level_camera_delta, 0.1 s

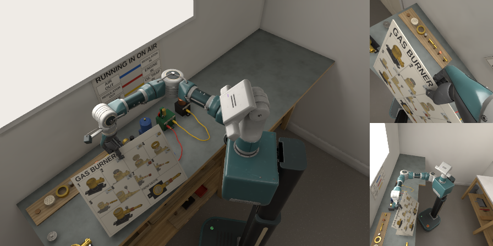R -300 978 638, 49 81 -33, -71 59 39, 0, tips 15 40 124, 21 53 125, 4 49 125, -12 45 120, -26 48 109. Base. Camera 1227, -2 77 64, 100 3 0

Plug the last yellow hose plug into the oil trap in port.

R499500495503497501501t496537479i498476488m501490494r501497499l499500500 B500500500
